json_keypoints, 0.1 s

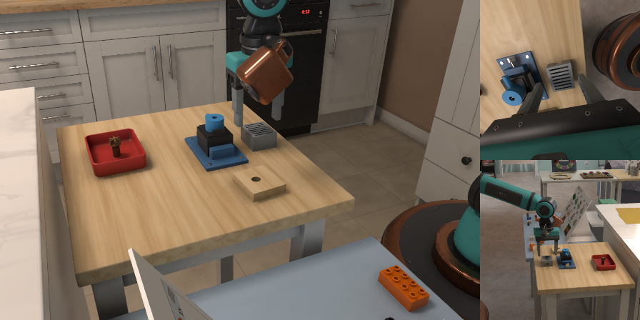R 639 -144 58, 0 0 -100, -100 -6 0, 68. Camera 927 533 378, -31 -82 -49, -94 35 1
{"arm": {"points": [638.4, -144.2, 178.5, 682.7, -141.7, 58.6, 594.7, -146.7, 58.4]}}

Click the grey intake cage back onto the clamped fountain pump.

{"arm": {"points": [635.4, -144.0, 169.1, 679.6, -141.8, 49.2, 591.6, -146.8, 49.1]}}
